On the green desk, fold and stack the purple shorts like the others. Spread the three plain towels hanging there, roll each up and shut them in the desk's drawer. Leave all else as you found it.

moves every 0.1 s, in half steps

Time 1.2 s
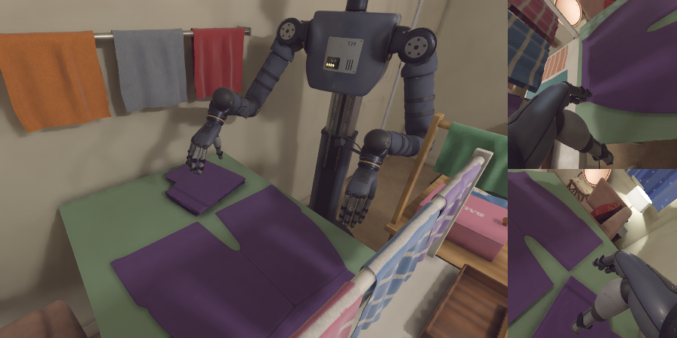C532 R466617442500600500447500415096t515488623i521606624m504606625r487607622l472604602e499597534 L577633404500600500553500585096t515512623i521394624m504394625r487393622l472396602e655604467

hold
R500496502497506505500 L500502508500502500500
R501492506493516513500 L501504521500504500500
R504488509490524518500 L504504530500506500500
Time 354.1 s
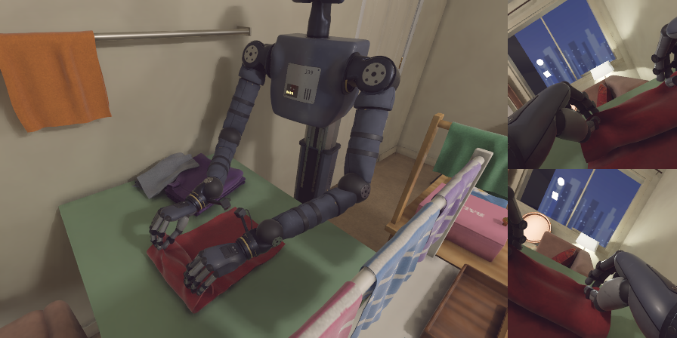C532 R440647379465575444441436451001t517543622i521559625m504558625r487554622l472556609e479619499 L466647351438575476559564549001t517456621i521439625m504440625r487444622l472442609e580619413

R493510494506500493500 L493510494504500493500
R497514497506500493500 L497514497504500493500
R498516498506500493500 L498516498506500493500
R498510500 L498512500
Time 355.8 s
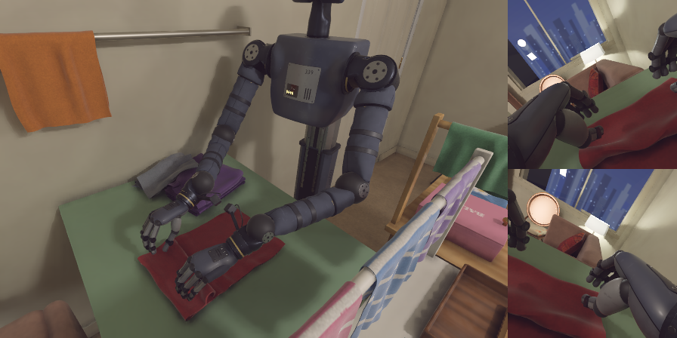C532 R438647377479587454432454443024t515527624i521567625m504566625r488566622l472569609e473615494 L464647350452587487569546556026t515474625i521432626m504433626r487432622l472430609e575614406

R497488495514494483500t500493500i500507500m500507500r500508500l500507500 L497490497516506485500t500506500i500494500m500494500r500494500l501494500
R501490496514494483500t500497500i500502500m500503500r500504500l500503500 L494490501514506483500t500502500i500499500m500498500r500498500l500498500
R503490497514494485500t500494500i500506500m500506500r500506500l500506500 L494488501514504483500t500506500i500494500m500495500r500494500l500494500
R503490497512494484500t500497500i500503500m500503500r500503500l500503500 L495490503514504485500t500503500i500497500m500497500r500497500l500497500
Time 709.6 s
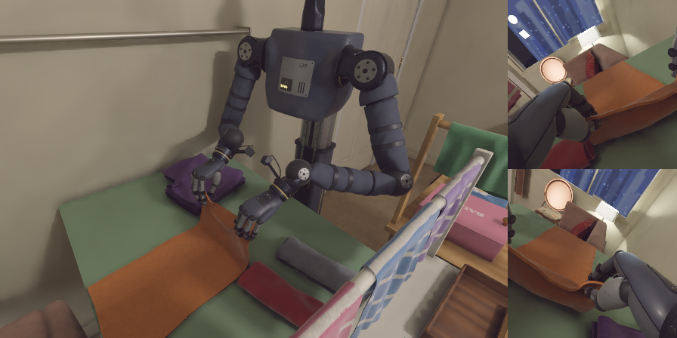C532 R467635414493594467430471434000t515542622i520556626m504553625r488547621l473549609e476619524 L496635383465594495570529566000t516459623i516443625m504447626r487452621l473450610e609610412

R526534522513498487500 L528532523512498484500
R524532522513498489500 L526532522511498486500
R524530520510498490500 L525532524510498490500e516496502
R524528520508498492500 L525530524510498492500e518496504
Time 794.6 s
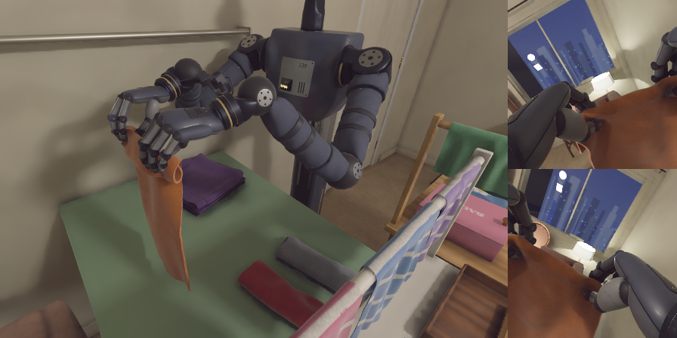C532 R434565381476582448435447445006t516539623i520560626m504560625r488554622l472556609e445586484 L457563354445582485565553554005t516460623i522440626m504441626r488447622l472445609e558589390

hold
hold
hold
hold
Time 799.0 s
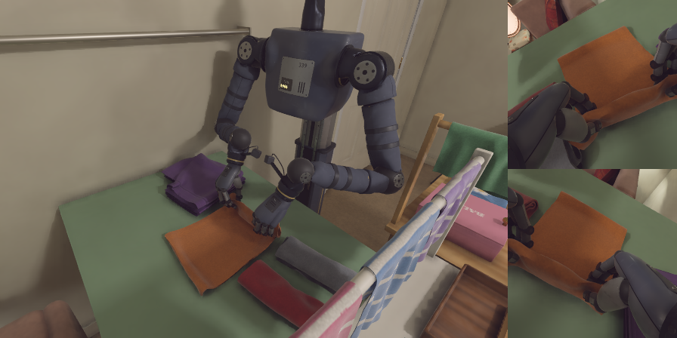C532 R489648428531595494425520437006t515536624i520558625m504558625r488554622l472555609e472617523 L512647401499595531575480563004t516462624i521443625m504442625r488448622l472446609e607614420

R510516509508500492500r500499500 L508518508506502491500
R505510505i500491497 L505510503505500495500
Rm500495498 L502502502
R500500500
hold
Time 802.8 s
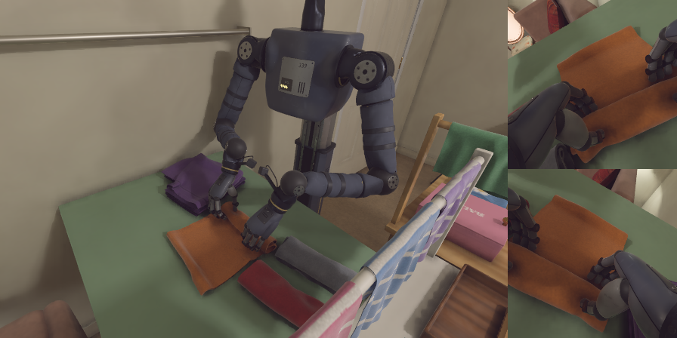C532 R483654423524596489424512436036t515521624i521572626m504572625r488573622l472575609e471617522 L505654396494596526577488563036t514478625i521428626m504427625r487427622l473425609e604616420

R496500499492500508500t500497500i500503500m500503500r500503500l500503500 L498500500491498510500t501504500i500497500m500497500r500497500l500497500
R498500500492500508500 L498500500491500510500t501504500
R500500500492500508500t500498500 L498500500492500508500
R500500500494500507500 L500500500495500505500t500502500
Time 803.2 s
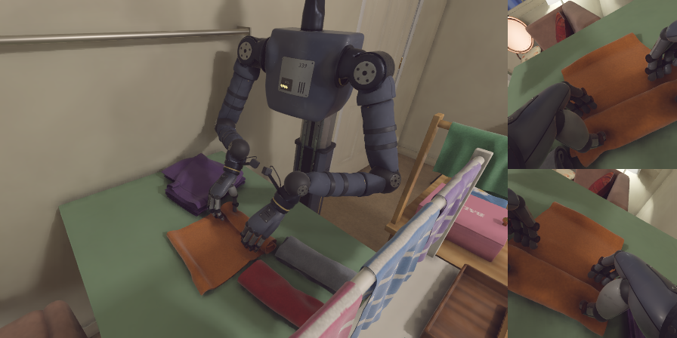C532 R482654422518597483424503436042t515518624i521575626m504575625r488576622l472578609e472617524 L505654395486597520577498564043t516482624i521425626m504425625r487424622l472423610e607616423

L500500500
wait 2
R500500500
Lt499500500
L500502502
Lt499499500
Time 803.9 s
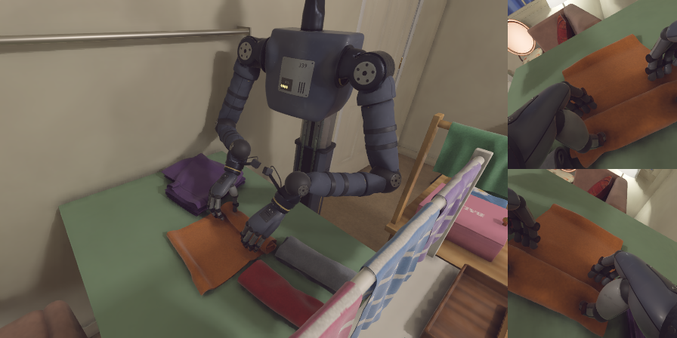C532 R482654422516597482423501436042t515518624i521575626m504575625r488576622l472578609e472617525 L504654395486597519577499564043t515483624i521425626m504425625r487424622l472422610e607616423

hold
hold
R498484498t500500501 L498486500
R497470497i500501500m500501500 L497470497i500499500r500499500l500499500
R493470494 L495470495
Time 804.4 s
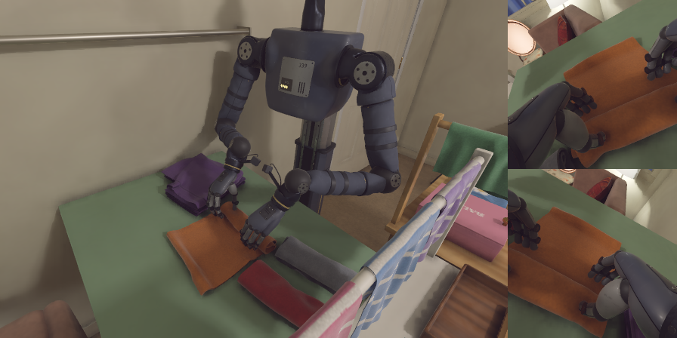C532 R482651422516597482423501436043t515518625i521575626m504576625r488576622l472578609e471617524 L504651395486597519577499564043t515482624i521425626m504425625r487424622l472422610e607616422

R492476492t500499500i500501500m500501500r500501500l500501500 L492476492t500501500i500498500m500498500r500498500l500498500
R483484486t500499499i500501500m500501500 L481482485
R472490477t500498499i500502500m500502500r500503500l500503500 L470488477500500502500t500502500i500498500m500498500r500498500l500498500
R457492465r500502500l500502500e478488472 L457492464
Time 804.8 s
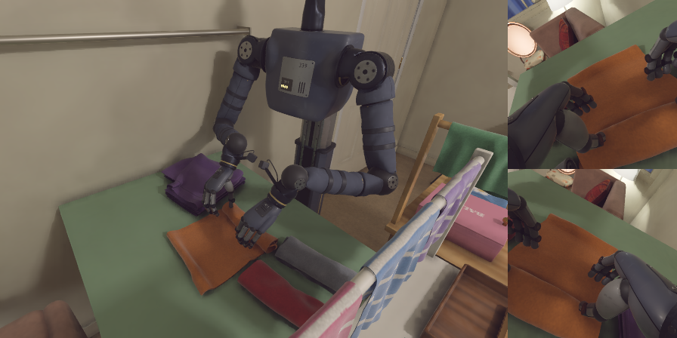C532 R478647418516597482423501436045t515517624i521577626m504577625r488577622l472579609e470616520 L500647392485597519577499564045t514483624i521423626m504423626r487422622l472420610e602616419

R445492455498500502500t500497500i500502500m500502500r500503500l500503500e473484465 L445494453t501503500i500498500m500498500r500498500l500498500
R436494446t500498500i500502500e474482459 L434494446500500502500
R433494444t500497500i500503500m500502500r500502500l500502500e475482455 L431494441t500503500i500498500m500497500r500498500l500498500
R433494444500500502500m500502500e478480454 L431494441498500502500t500502500m500498500
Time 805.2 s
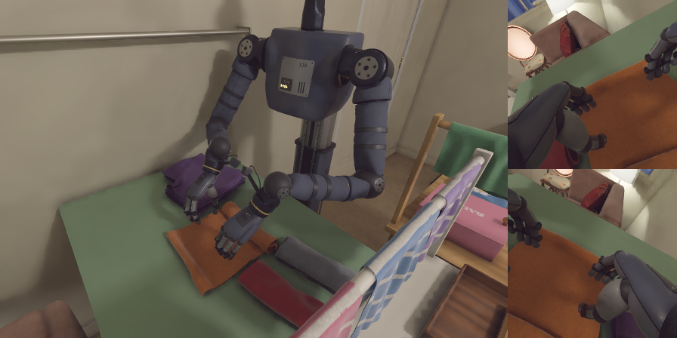C532 R464645407516597482423500436050t515514624i521579626m504579625r488580622l472582609e464612511 L486645380485597519577500564050t515486624i521421626m504420626r487420622l472418610e588614412

R436496446t500498500i500502500m500503500r500502500l500502500e481480457 L434494446t500502500i500497500m500498500r500497500l500497500
R446498457498500502500m500502500e483482465 L445496455
R459498466m500501500 L456500461497500503500i500499500r500499500l500499500
R469504474498502502500 L466504470
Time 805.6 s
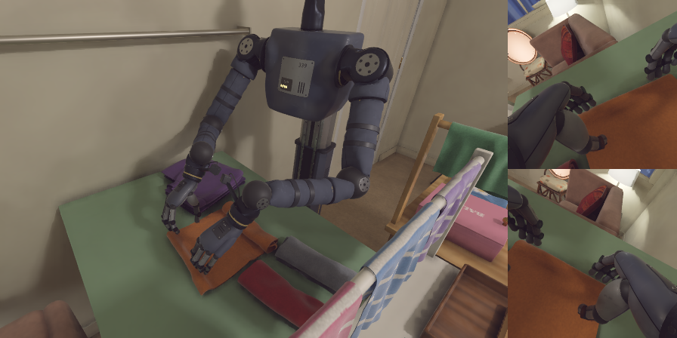C532 R452645397515597481424499435054t515512624i521581626m504582625r488582622l472584609e460608503 L473645369484597518577501564054t515488624i521418626m504419626r487418622l472415610e574609406

R478512481m500499500l500499500 L472512477l500501500
R483520486497500503500 L478522481
R484528488 L481528483498498502500
R490532491 L484530488e490492490
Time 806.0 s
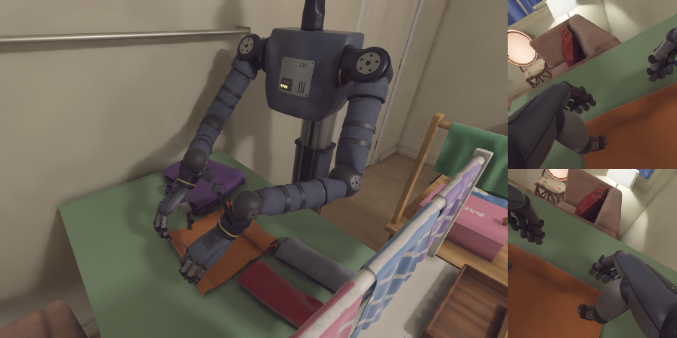C532 R447649393514597480423497436054t515512624i521581626m504581625r488582622l472583609e460608500 L468649365483597517577502564054t515488624i521418626m504419626r487418622l472416610e568607405

R493530494 L490530491e498488483
R497528497 L497528495e500492492
R500528500 L500526500
R500524500 L500522502
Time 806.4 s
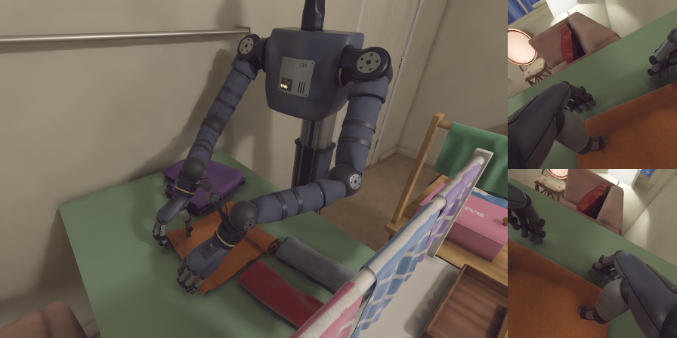C532 R447656392514597480423497436054t515512624i521581626m504581625r488582622l472583609e462608499 L466656363483597517577503564054t515488624i521418626m504419626r487418622l472416610e567605403

R500516500t500501500r500497500l500498500 L500518502t500497500i500503500m500503500r500503500l500503500
R500508500t501508500i500496500m500498500 L500508500t500493500i499504500m500502500
Rt500504500i500497500m500497500r500497500l500498500 Lt500497500i500503500m500503500r500503500l500501500
Rt500505500m500498500r500495500l500495500 Lt500495500i500503500r500506500l500505500
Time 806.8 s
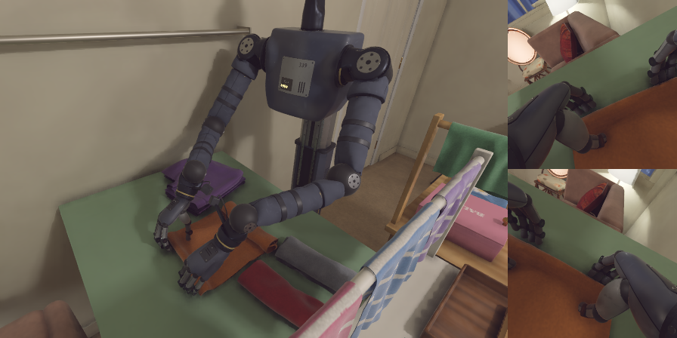C532 R447658392514597480423497436048t515516624i521579626m504579625r488579622l472581609e462609499 L466658364482597517577503564048t515484625i521422626m504421626r487421622l472419610e567606404

R502502500t501513498i499493499m500496499r500494500l500494500 L502504500t500487498i500507499m500505499r500507500l500506500
R502502502t500501500i500499500m500499500 Lt500499500i500501500m500501500r500505500l500504500
R502500502t500508499i500495500m500497500r500496500l500496500 L504502501500500502500t500492499i500505500m500504500r500504500l500504500
R502500502500500502500t501515496i500490498m500494499r500496500l500496500 L503502503t501484496i500510498m500507499r500505500l500505500
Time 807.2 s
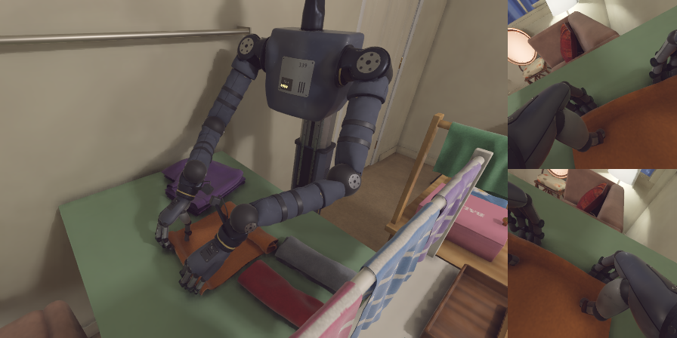C532 R447658393513597480423497436039t516522624i521575625m504577625r488573622l472575609e462609500 L467658364482597516577503564038t516478624i521426625m504424625r487427622l472425610e567606404

R503500503t502526492i499484496m500491498 L503502503t502474493i499516497m500510498
R503500503t502522493i499486497m500491498r500496500l500496500 L503502503t502477493i499514497m500509498r500505500l500505500
Rt501513496i500491498m500493499r500495500l500496500 L503502503i500510498m500507499r500506500l500505500
R503500503t500508498i500493499m500494500r500494500l501495500 L505502505500500502500t500493498m500506500r500507500l500506500
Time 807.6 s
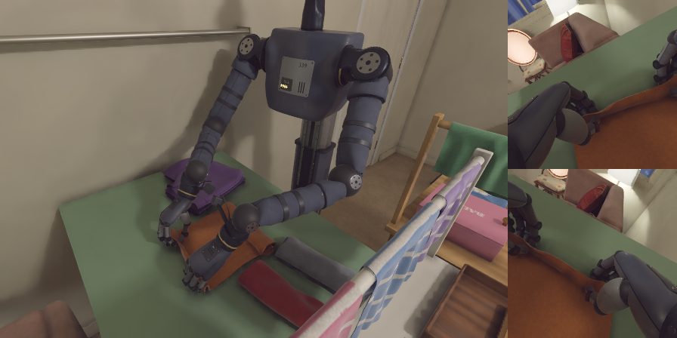C532 R447658393513597479423496436005t517543619i520562623m504566623r488568622l472570609e463609500 L467658364482597516577504564005t517457619i520439623m504435623r488433622l472431610e568607404

R505500503498500502500t500509497i500492498m500495500r500494500l501495500 L505502505t500494499r500506500l500505500
R505500503t500510497i500491498m500495500r500495500l500495500 L505500503t499495499m500503500r500505500l500505499
R503500503t500506498i500492499m500497500r500496500l500496500 L505500503500500500500t499499501i500505500r500505500l500504499
R502500502t499502500i500494499r500497500l500496500 Lt498503501i500504500l500503500
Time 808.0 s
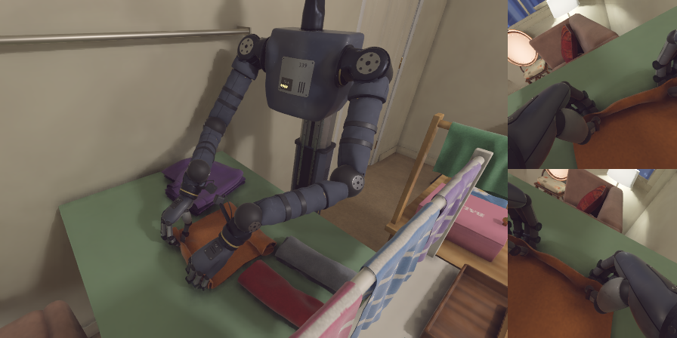C532 R448658394512597478423495436003t517544620i521561624m504562624r488562622l472564609e463610501 L469658365481597516577505564004t517457620i521439624m504438624r488439622l472438609e570607405

Rt499499501i500496499m500499500r500497500l500497500 Lt498504502i500503500m500501500r500503500l500502500
Rt499497502i500497500m500499501r500497500l500497500 Lt498505502i500502500r500503500l501502500
Rt499495502i500499500m500500501 Lt499504502i499500500m500500501
Rt499495502 Lt500503501l500502500
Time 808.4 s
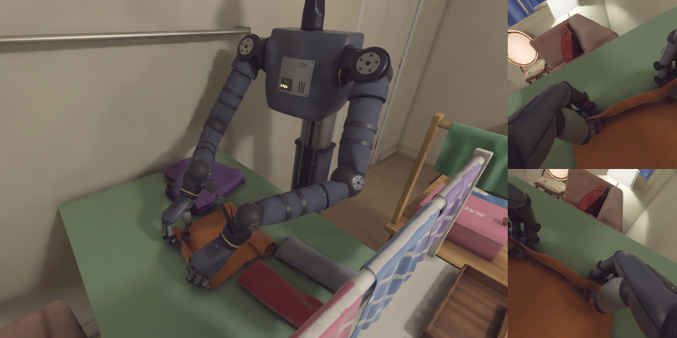C532 R449658394512597478423495436006t516539622i521560625m504561625r488558622l472560609e463610502 L469658365481597516577505564008t515463623i521441625m504439624r488443622l473440609e570607405

Rr500498500l500498500 Lt500502501r500502500l500502500
Rt499497501l500499500 Li501500500
Rt499497501i500500501 Lt500502500
Ri500501501 Lt500502500m500501500
hold
Rl500499500
hold
Rt500503499i500497499m500499500 Lt500494499i499503500m500502500
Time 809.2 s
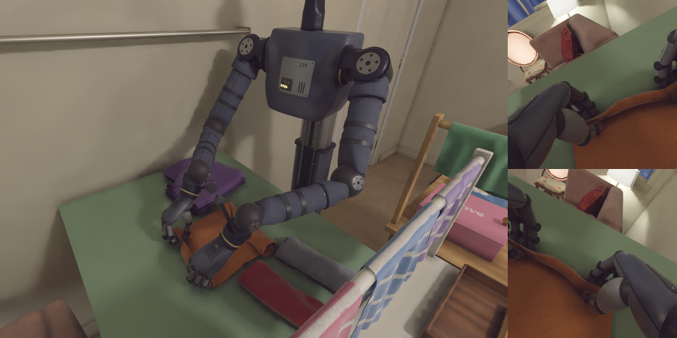C532 R449658394512597478423495436011t515535624i521561625m504561625r488556622l472558609e463610502 L469658365481597516577505564011t515466624i521441625m504440625r488444622l473442609e570607405

R498500500t501508498i500495499m500497500 L498502500t501485495i499508498m501504499
Rt501513496i500493498m500496499 Lt502476490i499512495m501506497
R498498498i500494498r500499500 L498500500t503477490i499512495m500506497r500501500l500502500
Rt501511496i500493498m500497499r500498500l500499500
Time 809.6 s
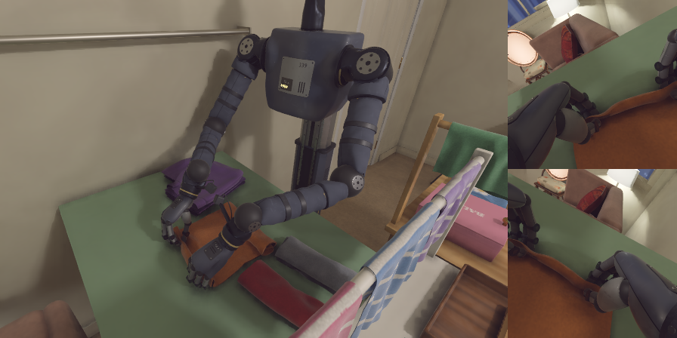C532 R448658394512597478423495436003t516540623i521558625m504559624r488556622l472558609e463610501 L468658365481597516577505564002t516459622i520443624m504442624r488445622l473443609e570607405

Ll500501500
R500498500t501512496i499493498m500497499l500499500 Li500513495m501506498r500501500l500501500
Ri499492497l500499500 Li500514495
Rt501513495m500497499r500499500
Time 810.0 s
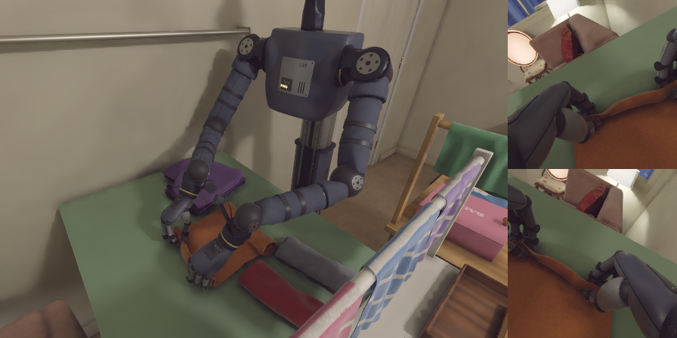C532 R448657394512597478423495436002t516540623i521558625m504558624r488554622l472556609e463610501 L468658365481597516577505564001t515459622i520443625m505443624r488446622l472445609e570607405

Rt501514495i500491497m501496499l500499500 Lt503479490m500507497r500501500
R500498502t501514494 L500496500i500514495l500501500
R502494502t501515494i499490497 L502494500t503478490r500501500
R503488503m500495498r500499500l500499500 L503488503t502482492i500512496m500506498r500501500
R507482506t501516493i499489496 L507482506t501490496i500508497m500503499r500502500
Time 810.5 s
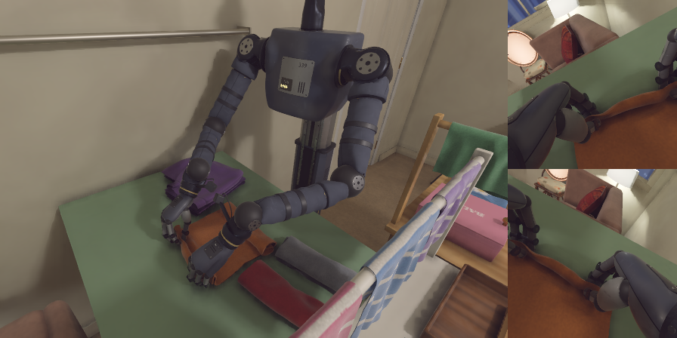C532 R448656394512597478423495436002t516540623i521557625m504557625r488554622l472555609e463610502 L468657365481597516577505564001t516459622i521443625m504443624r488447622l472446609e570607405

R508476508t501517493m500495498 L511476507500500498500t501492497i500507498
R510472509502500498500t501518493i499489496r500499500 L512470509l500501500
R510468509t501519492i499488496m500495498e489494504 L512466511
R512464509l500499500e488496506 L514464511
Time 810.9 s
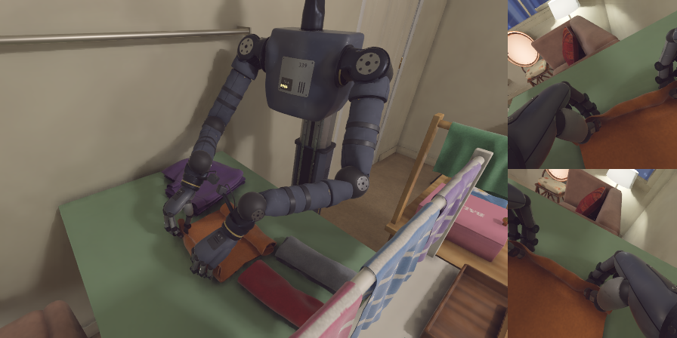C532 R451650396513597479423496436002t516540623i520557625m504557625r488553622l472555609e462609503 L471650367481597516577504564003t516461623i521443625m504443625r488448622l472446609e574608404

R510474509t502520491i500487495m500494497e493498505 L510472509
R505490505r500499500
R500498500t502521491i499487495
Ri499486495m501494498
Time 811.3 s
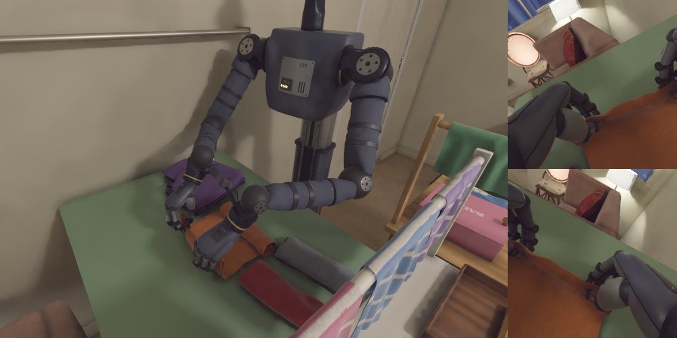C532 R452647397513597479423496436001t516540623i521557625m504557624r488552622l472554609e461609504 L472647368481597516577504564003t516461623i521443625m504443625r488448622l472447609e575608404

Rt502522490
Ri499485494m501493497
Rt502524489l501499500
Ri499485494 L500498500
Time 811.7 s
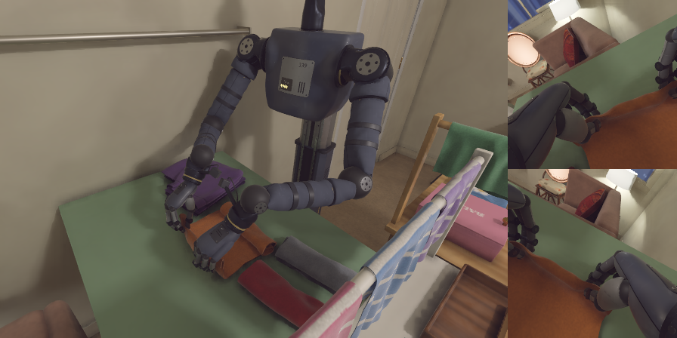C532 R452647397513597479423496436001t516540623i520557625m504557625r488552622l472553609e461609504 L472647368481597516577504564003t516461623i521443625m504443625r488448622l472447609e575608404

Rt503525488m500493497 L500498500
hold
hold
R516476512500500498500 L516474512502500498500
R530452523 L531452526503500497500
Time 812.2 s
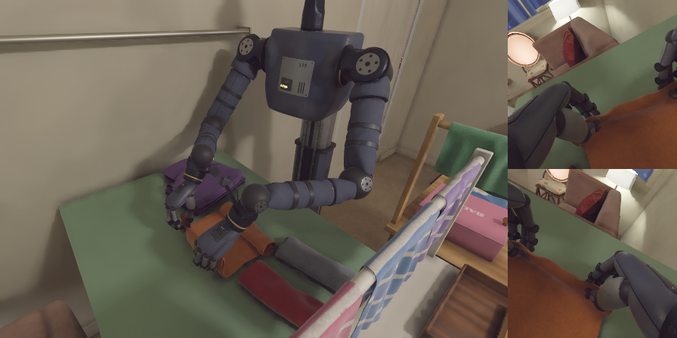C532 R453645398513597479423497436001t516541623i521557626m504557625r488551622l473553609e461609504 L474644369482597517577503564003t516461623i521443625m504443625r488448622l472447609e577608404

R535446528502500498500m500492497 L538446529t501489497i499507498
R535450528503500497500 L536448529502500498500t501486495i499509497m500504499
R535456526503500497500r500499500 L535454528503500497500t501483494i499510496m501505498
R535460526503500497500i499484494 L535458528503500497500t502481492i500512495m501506498
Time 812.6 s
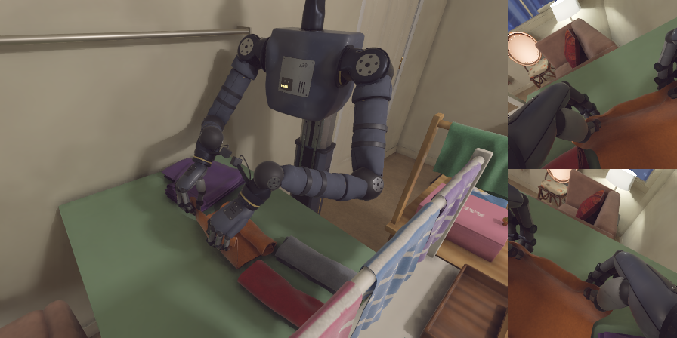C532 R461633404515597480423499436001t516540623i521557626m503556625r488551622l473553609e461610507 L482633376483597518576501564002t515460623i520443625m504443625r488448622l472447609e584608403

R535462526505500495500 L537460527505502495500t502478490i500514494m501507497
R535462526506500493500 L536460529506502493500t503476489i499515494
R535462526506500493500t502526488i499484493l500499500 L536462529506500493500
R537466527508498494500e498498491 L536464529508500494500m500508497
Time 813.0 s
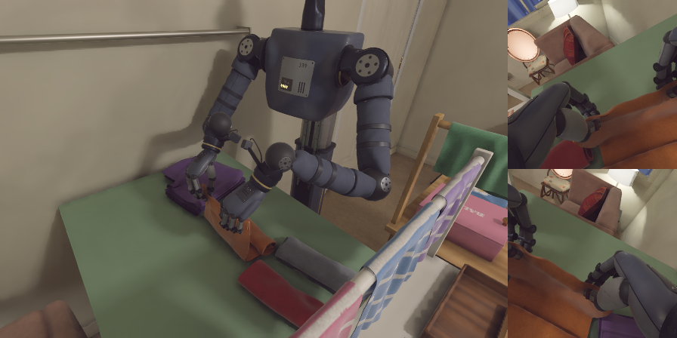C532 R469625410519597484423504436001t516540623i521556626m503556625r488551622l473553609e462611506 L490624382487597521577496564001t516459623i520443625m505443625r488448622l472447609e588608402

R537468527508498494500 L535466526506500491500i500516494r500501499l500501500
R535472528506500493500 L536472529506500491500t503476489
R536482529506500493500 L536480529506500493500r500501500
R536490529508500492500 L536488529508502492500t502475488m500508496r500501500l500501500
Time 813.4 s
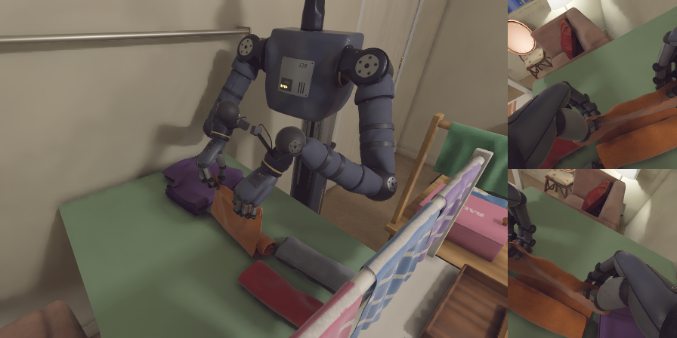C532 R477619417524596488424511436001t517541624i522556626m503556625r488551622l473552609e463611505 L499618389492597525576489564001t516460623i522444625m504444625r488449621l472447609e592607401

R536496529508500492500 L538496529508502492500t502478490i498514494
R538504529508500492500r500499500 L538504531508500492500t501481492i498512495m500506497
R540512530508500492500 L538512531506500491500t500489496i499509497m500504498
R538518531508500492500 L540518532507500489500i500508498
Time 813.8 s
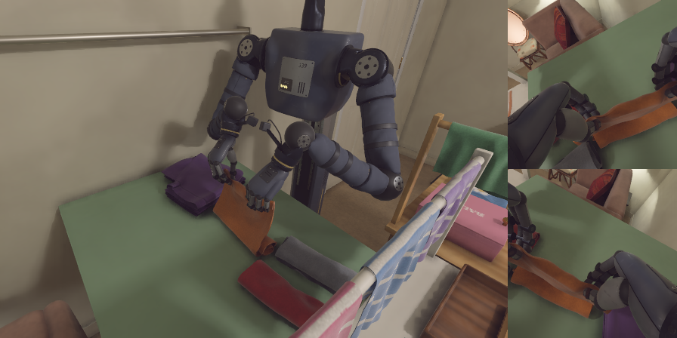C532 R486620423530595493424519437000t517540624i522556626m503556625r488550622l473552609e467613506 L507619396498595530575481563001t515460623i520443625m504444625r487450621l472448609e597607403

R538522531508498492500 L540522532509500490500
R536524529508498492500 L536524531508500492500m501504499
R535526528509500490500e514510522 L535526528508500492500
R533526526507500489500 L533528526508500492500r500501500
